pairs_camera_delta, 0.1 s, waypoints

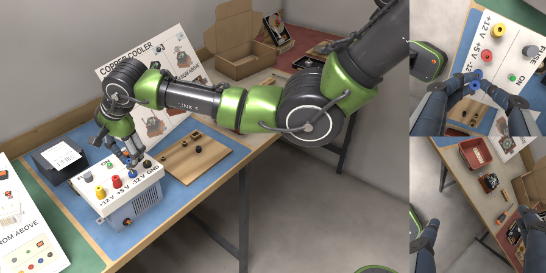R 396 -200 980, -39 41 83, -25 -91 33, 126, tips 0 -75 146, 12 74 147, -12 74 147. L -188 57 801, 11 79 60, -88 -21 43, 6, tips 0 11 145, 12 -12 146, -12 -13 146. Base. Camera 703, -7 -78 -63

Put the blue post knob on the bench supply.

R: position x=+0 y=+0 z=+0 rotation rx=+0.0 ry=+0.1 rz=+0.0 index index_x=+0 index_y=+0 index_z=+0 middle middle_x=+0 middle_y=+0 middle_z=+0 | L: position x=-1 y=+3 z=+3 rotation rx=+0.0 ry=+0.7 rz=+0.7 grip=-6 thumb thumb_x=+0 thumb_y=-10 thumb_z=-4 index index_x=+0 index_y=+11 index_z=-4 middle middle_x=+0 middle_y=+8 middle_z=-3 | base forward=+0 left=+0 turn_left=+0.0
